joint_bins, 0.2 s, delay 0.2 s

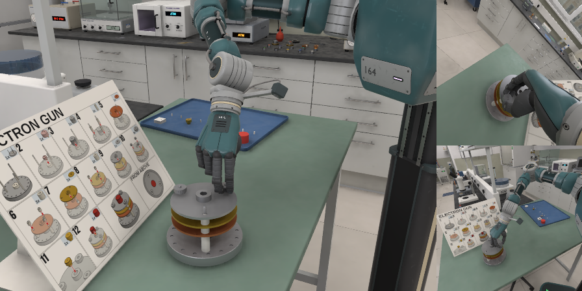R joints 100 41 -116 118 61 -38 43, 475 1 120, -1 1 -100, 65 76 0, 15, tips 14 29 124, 23 58 125, 5 61 126, -10 40 59, -21 40 54. Torso joints 754. Base. Camera 805 635 523, -40 -82 -41, -90 44 -1

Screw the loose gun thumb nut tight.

122 108 137 132 119 64 209 1 128 128 128 128 128 128 128 127 128 128 129 127 128 129 127 125 128 128 128
